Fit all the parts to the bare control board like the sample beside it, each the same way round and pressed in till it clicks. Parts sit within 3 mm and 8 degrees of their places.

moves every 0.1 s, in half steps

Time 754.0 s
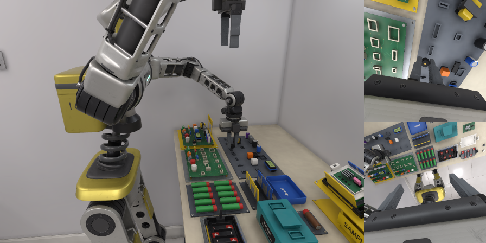C520 R531507416500600500504500400110e500467352 L551618485500600501600500508017e505537534

L421498411e513510486
L421502411e523512476
L421504411
L420506412
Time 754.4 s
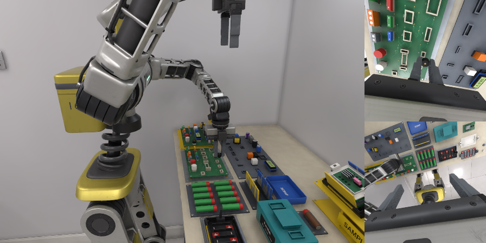C520 R531507416500600500504500400110e500467352 L532618463500600501600500508017e510539529

L422508413
L426510415
L438510430
L456508450
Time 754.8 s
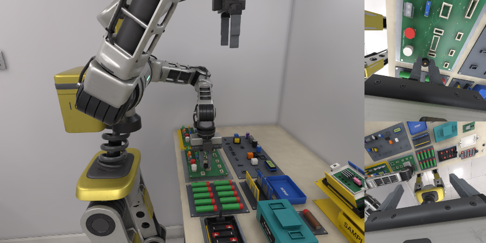C520 R531507416500600500504500400110e500467352 L518620447500600501600500508017e517546518

L477504473
L493500492
hold
hold
L503506499
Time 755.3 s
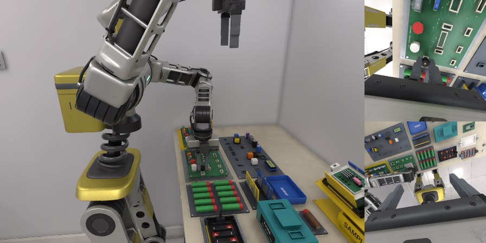C520 R531507416500600500504500400110e500467352 L516620445500600500600500508017e518547515

L503514499
L501520498
L500520500
L500522500
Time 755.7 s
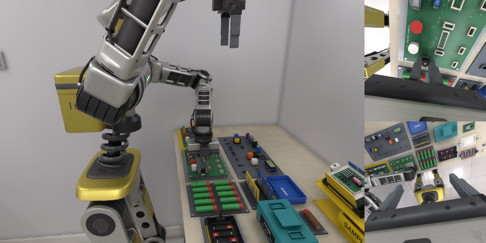C520 R531507416500600500504500400110e500467352 L516624445500600500600500508017e518549514

L501522503
L501526503
L501528503
L501528503
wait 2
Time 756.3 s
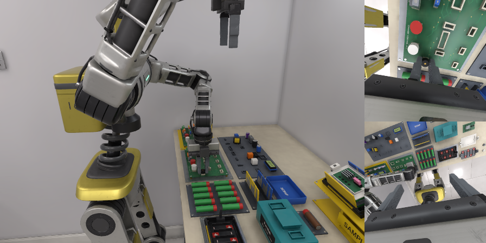C520 R530507416500600500504500400110e500467352 L516624445500600500600500508017e518549514

L500512500
L500498500
L500496500
hold
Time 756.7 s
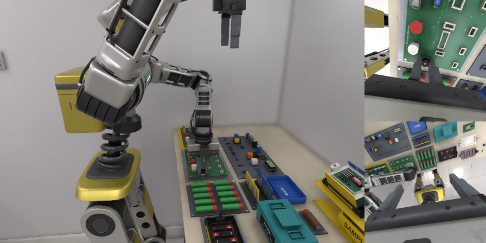C520 R531508416500600500504500400110e500467352 L516624445500600500600500508017e518550514

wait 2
L500498500500500500510
hold
L500500500
hold
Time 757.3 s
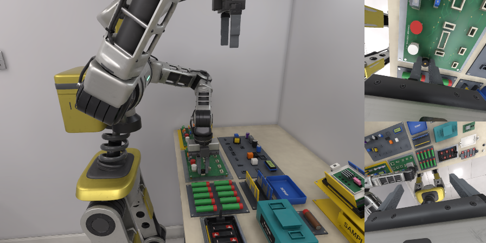C520 R531507416500600500504500400110e500467352 L516624445500600500600500508017e518549514

hold
hold
hold
L500496500
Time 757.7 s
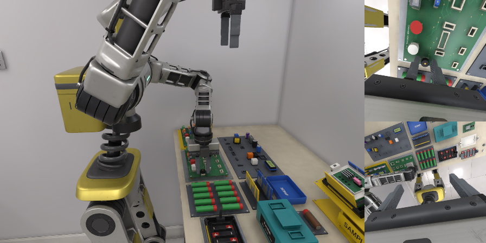C520 R531507416500600500504500400110e500467352 L516624445500600500600500508027e518549514

L500482500
L504470502500496500500
L524474514500480500500e498474517
L550484531500460500500e489480528
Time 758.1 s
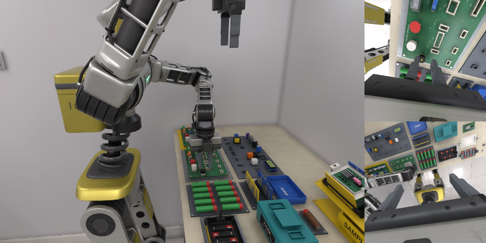C520 R531507416500600500504500400110e500467352 L520619447500600500598500518027e518546516

L575490547500438500500e480484537
L589492554500424500500
L598492559500418500500
L598496559500418500500
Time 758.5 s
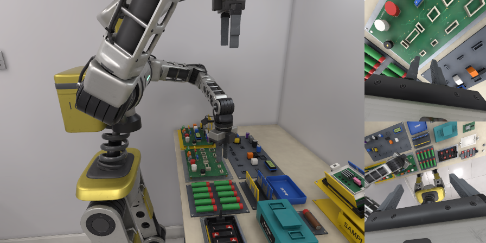C520 R531507416500600500504500400110e500467352 L539617458500600500574500568027e514544523

L598500559500418500500
L598504559500418500500
L598508559501418498500
L593510556501420498500
